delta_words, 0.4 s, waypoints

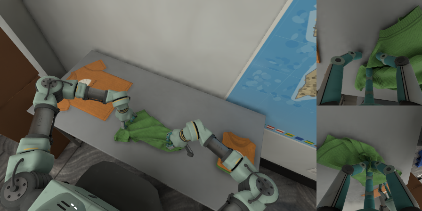R 84 833 293, -37 92 9, -93 -37 -8, 1, tips 0 -8 147, 7 5 148, -8 5 147. L -159 872 433, 1 100 0, 94 -1 35, 41, tips 0 27 147, 25 -14 147, -26 -15 146. Base. Camera 888, 2 85 53, 100 -3 0

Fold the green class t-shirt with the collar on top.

R right 0 tipaway 0 open 29t500525483i469481473m529483475 L left 1 down 3 ccw 1 close 13t500493500i494503500m505503500 B500500500
